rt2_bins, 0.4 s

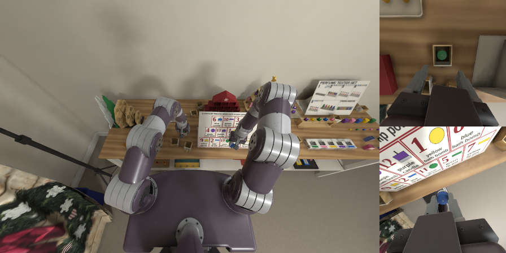R 371 -290 166, 0 0 -100, -25 -97 0, 28. L 519 49 85, 15 -2 -99, -19 -98 -1, 72. Base. Head 0 57. Camera 13 -1 937, 54 0 -84, 0 -100 0

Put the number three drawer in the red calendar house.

0 128 128 128 128 128 128 255 128 128 115 128 124 159 61 128 128 128 128 128
